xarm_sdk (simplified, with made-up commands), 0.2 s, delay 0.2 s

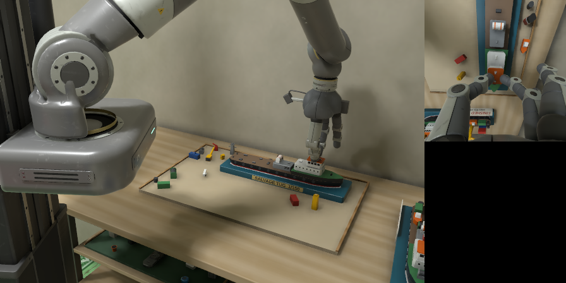R 548 373 114, 0 0 -100, 43 90 0, 11, tips 0 -14 176, 30 95 176, 0 20 178, -30 98 175. Base. Camera 332 -660 567, -6 92 -39, 100 7 1
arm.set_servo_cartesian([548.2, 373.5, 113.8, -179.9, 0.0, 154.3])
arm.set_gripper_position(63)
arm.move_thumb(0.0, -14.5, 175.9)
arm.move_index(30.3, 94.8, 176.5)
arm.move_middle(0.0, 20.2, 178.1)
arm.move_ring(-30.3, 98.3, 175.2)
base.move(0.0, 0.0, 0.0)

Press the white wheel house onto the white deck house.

arm.set_servo_cartesian([548.2, 373.6, 104.5, -179.8, -0.1, 154.2])
arm.set_gripper_position(0)
arm.move_thumb(0.0, 3.2, 167.3)
arm.move_index(30.3, 94.7, 176.6)
arm.move_middle(0.0, -6.6, 166.1)
arm.move_ring(-30.3, 97.9, 175.4)
base.move(0.2, 0.0, 0.0)
